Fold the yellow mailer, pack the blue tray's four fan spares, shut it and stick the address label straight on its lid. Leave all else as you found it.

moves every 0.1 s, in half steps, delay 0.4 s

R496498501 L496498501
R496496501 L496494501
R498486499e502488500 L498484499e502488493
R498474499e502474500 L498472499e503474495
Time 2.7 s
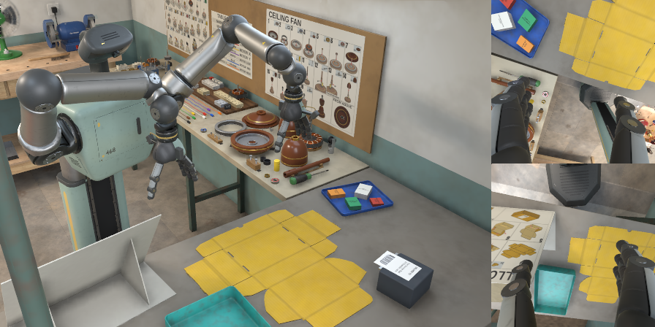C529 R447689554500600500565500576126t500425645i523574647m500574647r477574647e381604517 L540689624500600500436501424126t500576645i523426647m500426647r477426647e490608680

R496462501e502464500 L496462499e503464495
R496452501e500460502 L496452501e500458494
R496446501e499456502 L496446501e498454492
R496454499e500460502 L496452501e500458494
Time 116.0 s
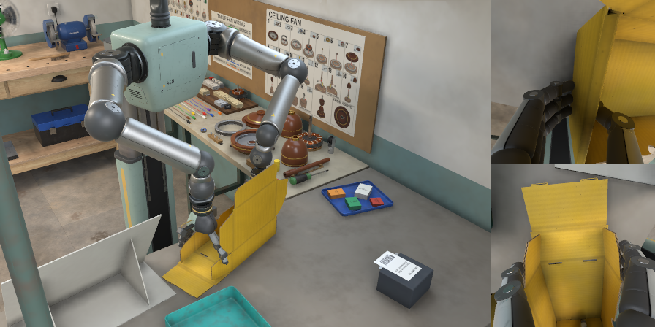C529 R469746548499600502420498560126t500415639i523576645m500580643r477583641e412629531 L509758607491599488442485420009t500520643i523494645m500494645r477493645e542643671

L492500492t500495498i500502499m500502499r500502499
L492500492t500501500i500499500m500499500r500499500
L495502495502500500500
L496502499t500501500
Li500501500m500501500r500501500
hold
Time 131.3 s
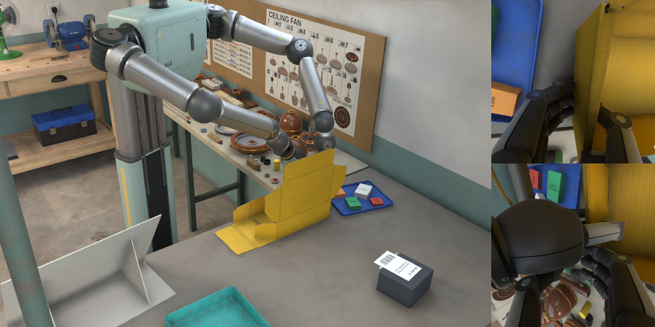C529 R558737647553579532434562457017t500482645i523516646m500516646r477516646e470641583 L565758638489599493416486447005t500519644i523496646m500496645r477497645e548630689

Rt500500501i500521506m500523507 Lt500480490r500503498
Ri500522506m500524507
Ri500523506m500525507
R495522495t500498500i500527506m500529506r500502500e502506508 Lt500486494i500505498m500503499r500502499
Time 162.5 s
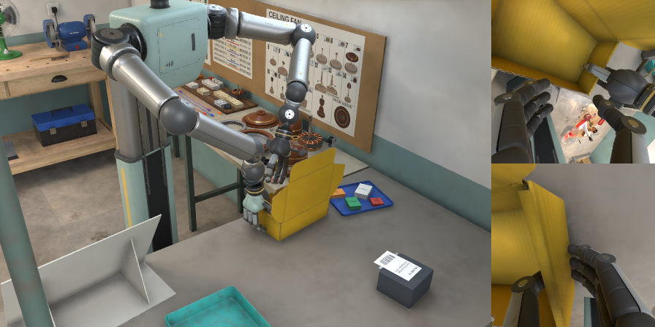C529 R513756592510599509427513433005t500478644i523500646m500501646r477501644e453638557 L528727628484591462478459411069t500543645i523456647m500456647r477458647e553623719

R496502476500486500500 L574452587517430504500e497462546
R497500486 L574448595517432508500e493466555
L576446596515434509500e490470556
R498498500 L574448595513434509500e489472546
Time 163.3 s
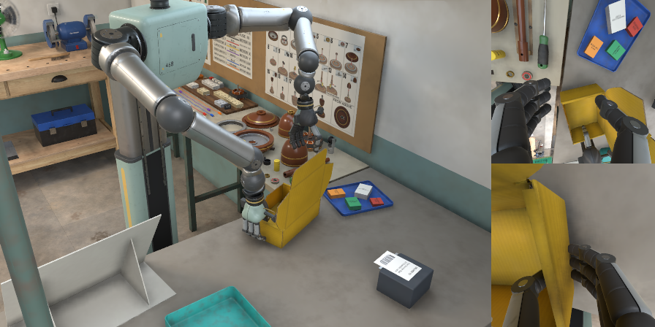C529 R512756582509599510440514421004t500479644i523500646m500501646r477501644e452635555 L562709663508599490573487433070t500544645i523457647m500457647r477457647e550610738

L571458591502418508500e485478529
L568458590502418508500e489460515
L564460583502424508500e494464508
L543472555503450503500e498480500
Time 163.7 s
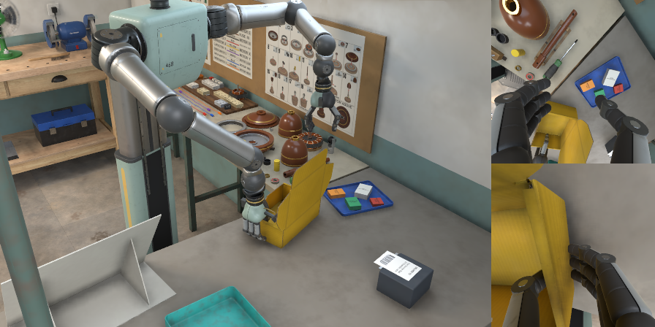C529 R512756582509599510440514421004t500479644i523500646m500501646r477501644e452635555 L577700684504600497599495484070t500544645i523457647m500457647r477457647e545607749

L511490520502482501500
hold
hold
hold
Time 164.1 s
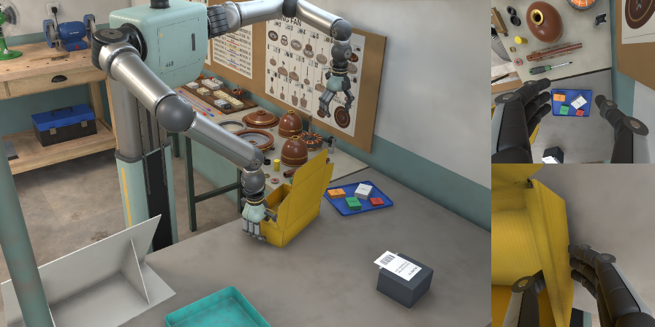C529 R512756582509599510440514421004t500479644i523500646m500501646r477501644e452635555 L590692701500600499594500535070t500544645i523457647m500457647r477457647e543601753

hold
L498498499
L497498497
hold
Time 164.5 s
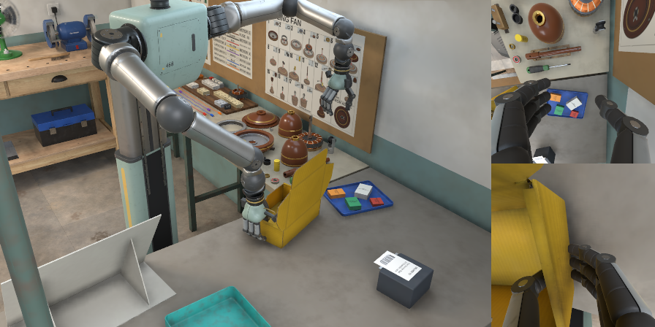C529 R512756582509599511440514421004t500478644i523500646m500501646r477501644e452635555 L591692701500600500593500538070t500544645i523457647m500457647r477457647e543601753

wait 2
B501500496
B505500484
B510499467
B515498452
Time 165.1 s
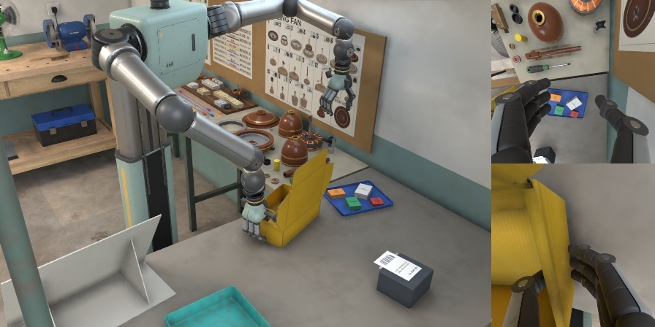C529 R512756582509599510440514421004t500479644i523500646m500501646r477501644e452635555 L591692701500600500593500537070t500544645i523457647m500457647r477457647e543601753

B518497442
B519497440
B517498445
Ri500494497r500490494 B514498454
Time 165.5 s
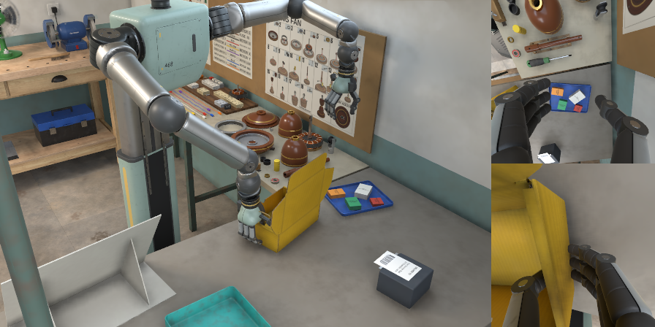C529 R506756572510599509433513427004t500478644i523500646m500501646r477501644e444635550 L596692683500600499596500529070t500544645i523457647m500457647r477457647e553601738

B509499470
B503500488
hold
hold
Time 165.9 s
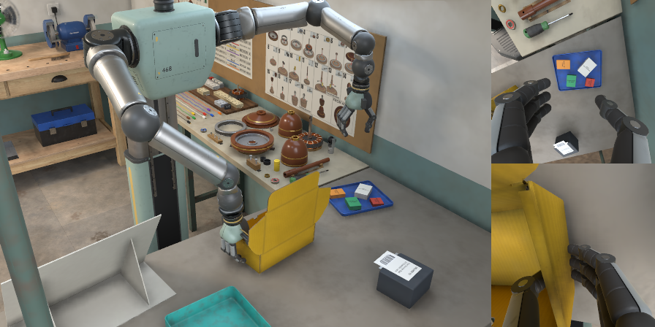C529 R493757552511599508422514439004t500478644i523500646m500501646r477501644e428635541 L600692646500600500599500512070t500544645i523457647m500457647r477457647e566601710

hold
L497498495
hold
hold
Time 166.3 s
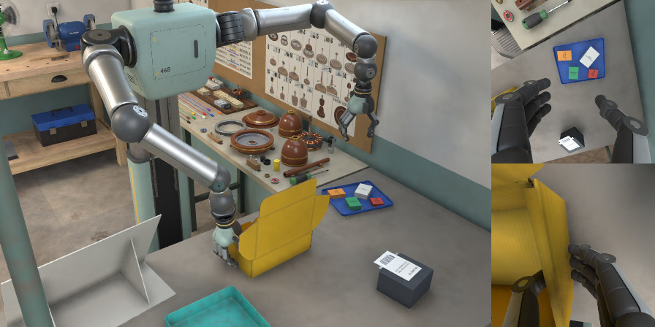C529 R491756551511599507421514441004t500479644i523501646m500501646r477500643e426635541 L600692643500600500599500510070t500544645i523457647m500457647r477457647e568601706

hold
hold
hold
hold
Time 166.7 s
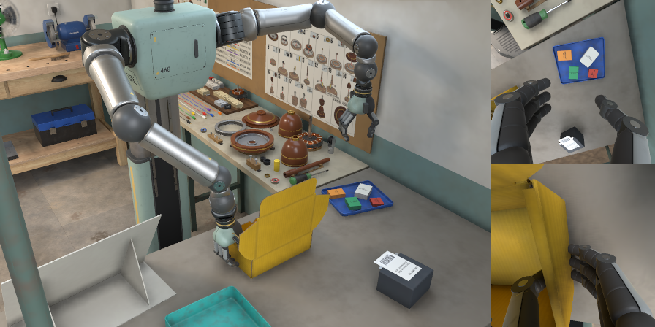C529 R491756550511599508421514441004t500479644i523501646m500501646r477501644e426635541 L600692642500600500599500510070t500544645i523457647m500457647r477457647e568601706

L496502499
Re501504498 L496508499e502510491
R498496500 L496514501e501518496
Re497510495 L497518503e500524494
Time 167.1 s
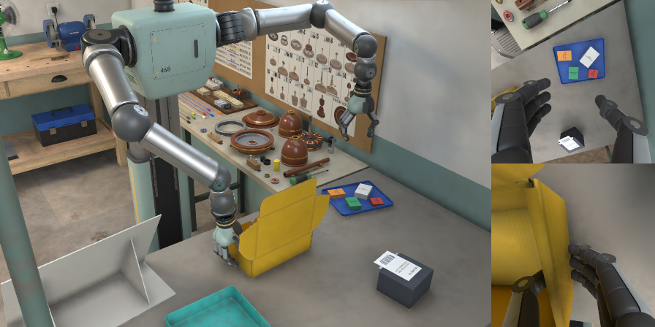C529 R491756550511599508421514441004t500479644i523501646m500501646r477501644e426635541 L600692643500600500599500510070t500544645i523457647m500457647r477457647e568601706

Re496512493 L498524500e502526493
Re496514493 L498530500e502532491
Re496514491 L496532501e502536493
Re496514491 L496536501e500540494
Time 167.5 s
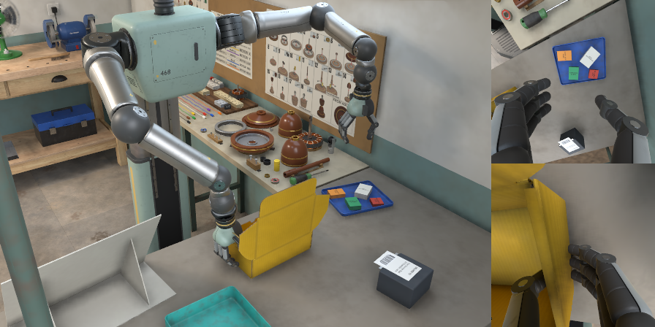C529 R491756550511599508421514441004t500479644i523501646m500501646r477501644e425636540 L599696643500600500599500510070t500544645i523457647m500457647r477457647e568604706

Re494516491 L496538501e500542494
Re494516493 L496538501e502542493
Re497514495 L496538501e502536493
Re497514495 L498538500e502534491
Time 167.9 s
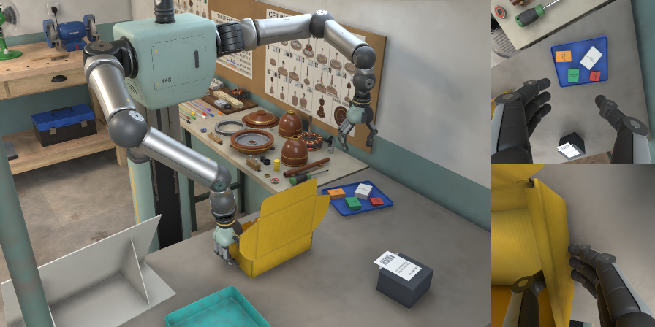C529 R491756550511599508421514441004t500479644i523501646m500501646r477501644e423639537 L599704643500600500599500510070t500544645i523457647m500457647r477457647e568612706

Re497516495 L498534500e502536491
Re497516495 L496530501e500534494
R498500500e497516497 L496526501e501534496
Re498514499 L496520501e500528494
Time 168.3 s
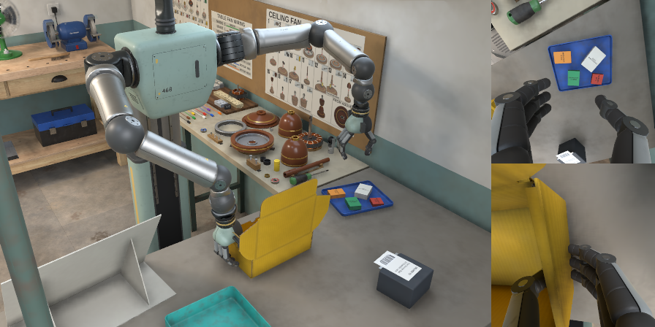C529 R491756550511599508421514441004t500479644i523501646m500501646r477501643e422642536 L600713643500600500599500510070t500544645i523457647m500457647r477457647e568620706

Re500510498 L496516501e500518494
L498510500e501510489
Le502504491
hold
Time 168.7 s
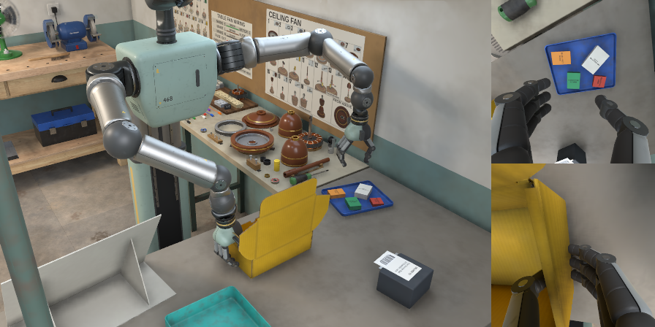C529 R491756550511599508421514441004t500479644i523501646m500501646r477501643e420645534 L599719643500600500599500510070t500544645i523457647m500457647r477457647e568627706

hold
L496498501
hold
Rt500514495i500495498m500491496r500492496 L498502499t500499500i500501500m500501500r500501500
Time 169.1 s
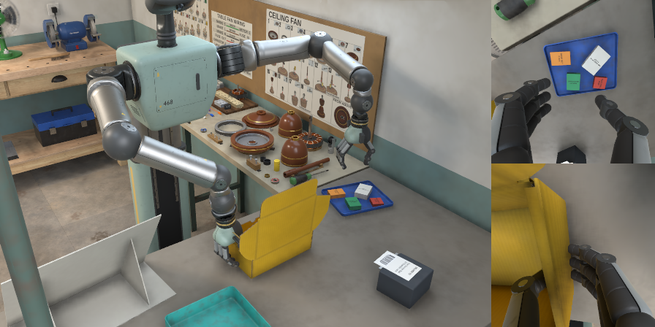C529 R491756550511599508421514441004t500479644i523501646m500501646r477501643e420645534 L600720643500600500599500510070t500544645i523457647m500457647r477457647e568629706

Rt500505498i500498499m500497498r500497498 L498530486500498500500t500496500i500505500m500505500r500505500
Rt500499500i500501500m500501500r500501500 L501562473500496500500
L502578467500494500500i500501500m500501500r500502500
Ri500501500m500501500r500501500 L502576467500494498500t500499500i500501500m500501500r500501500
Rt500499500i500501500m500501500r500501500 L499546480t500498500i500501500m500501500r500501500
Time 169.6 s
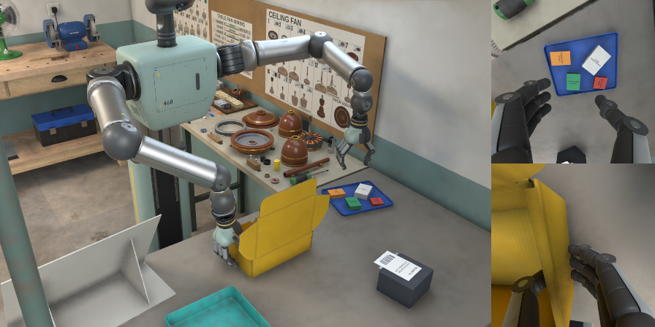C529 R491756550511599508421514441005t500478644i523501646m500501646r477501644e420645534 L600722642500600500599500511070t500544645i523457647m500457647r477457647e568629706

Rt500498500i500503500m500503500r500503500 L497516495t500494499i500504499m500504499r500504499
R495492503t500493500i500508500m500509500r500509501 Lt500499500i500501500m500501500r500501500
R493484504t500488500i500513500m500514500r500516502
R491462506t500487500i500515500m500516500r500520502 L498496499
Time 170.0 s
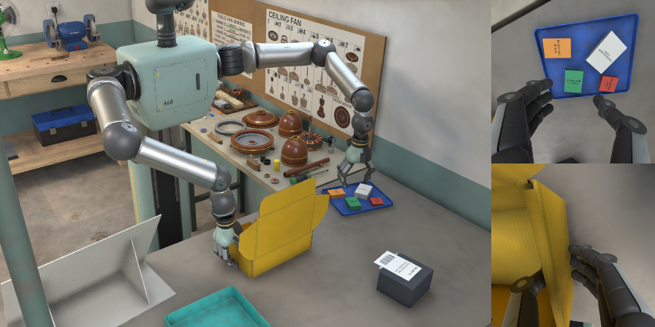C529 R491756550511599508421514441009t500476644i523502646m500502646r477503644e420645534 L601739635500600501599500514063t500541645i523461647m500460647r477461647e570635695

R488438511t500488500i500519500m500519500r500517501 Lt500501500
R486420516t500493501i500516501m500516501r500513501
R484414517500504500500t500497500i500512500
R487416507500528500500t500501500r500505500
